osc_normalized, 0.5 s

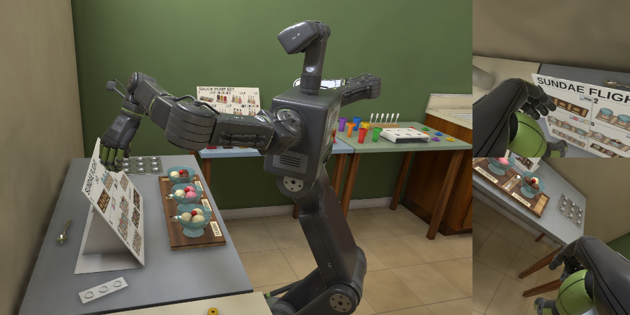R 239 -423 235, 0 0 -100, 81 58 0, 29, tips 15 16 125, 15 77 126, 6 43 74, -10 40 66, -22 39 59. L 448 396 308, 12 -27 -96, -13 -96 25, 45, tips 15 -17 125, 21 -77 126, 4 -78 126, -12 -78 122, -27 -78 109. Base. Camera -216 1128 722, 35 -86 -38, -91 -41 8

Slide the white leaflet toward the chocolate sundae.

[0.000, 0.003, 0.001, 0.000, 0.000, 0.000, 0.40, 0.000, 0.000, 0.000, 0.000, 0.000, 0.000, 0.000, 0.000, 0.000, 0.000, 0.000, 0.000, 0.000, 0.000, 0.000, 0.325, 0.394, 0.002, -0.305, -0.046, -0.693, 0.13, 0.000, -0.013, -0.008, 0.000, 0.001, 0.000, 0.000, 0.001, 0.000, 0.000, 0.000, 0.000, 0.000, 0.000, 0.000, 0.000, 0.000, 0.000]
